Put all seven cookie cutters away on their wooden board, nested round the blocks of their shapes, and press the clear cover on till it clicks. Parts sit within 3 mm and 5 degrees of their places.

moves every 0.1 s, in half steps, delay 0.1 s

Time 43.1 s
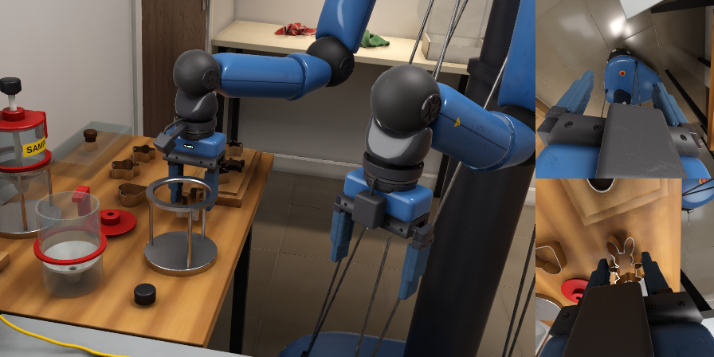C525 R478616471500600500598500479052e536562526 L543601401500600500427500569094e602566449

R512444563502418499500
R513470582500416500500
R514488592500414500500
R515498594502414499500
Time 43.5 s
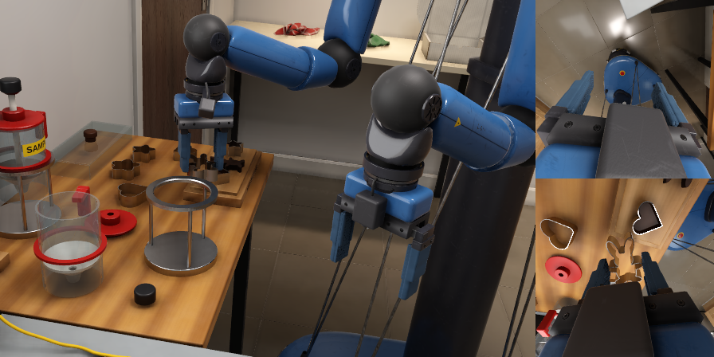C525 R480605486500600499591501541052e541564532 L543601401500600500427500569094e602566449

R515502594502416499500
R514502592502416499500
R514504586502420499500
R512508578503428501500
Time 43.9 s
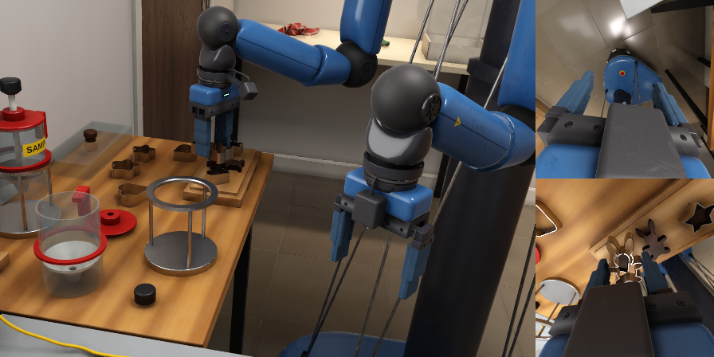C525 R483606507500600499549500587052e551566541 L543601401500600500427500569094e602566449

R509512554501448502500
R505514530500466500500
R502510512502482499500
hold
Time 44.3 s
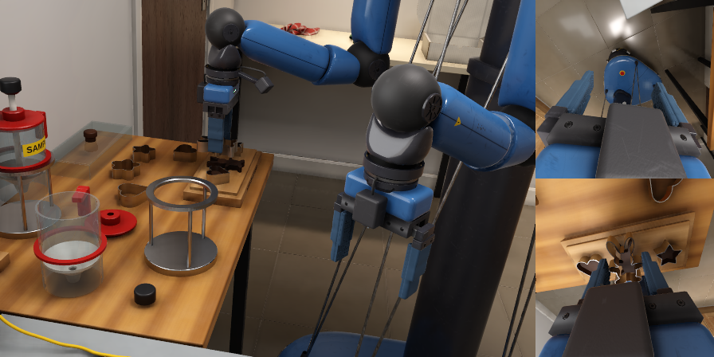C525 R485608517500600500515500599052e558566544 L543601401500600500427500569094e602566449

hold
R500500500
R503500501
R512502498
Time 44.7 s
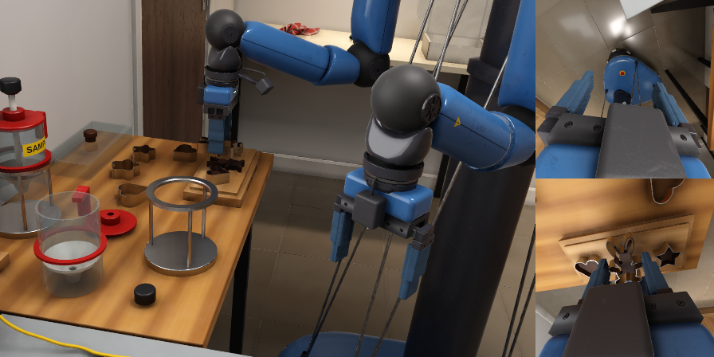C525 R485609517500600500515500599052e558566545 L543601401500600500427500569094e602566449

R522504497
R522506497
R516508497
R508512498
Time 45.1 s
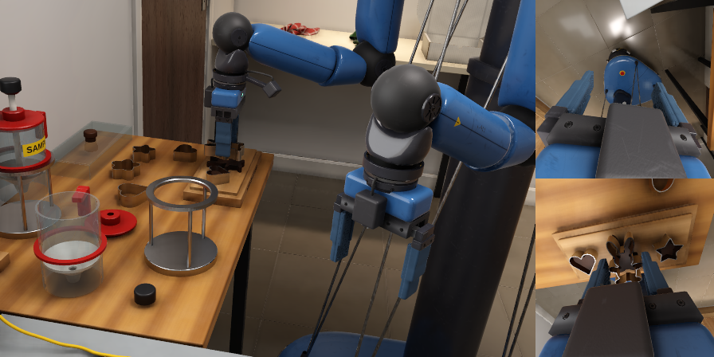C525 R489610516500600500515500599052e561566546 L543601401500600500427500569094e602566449

R504518499
R502524499
R500526500500500500510
R500518500500500500508
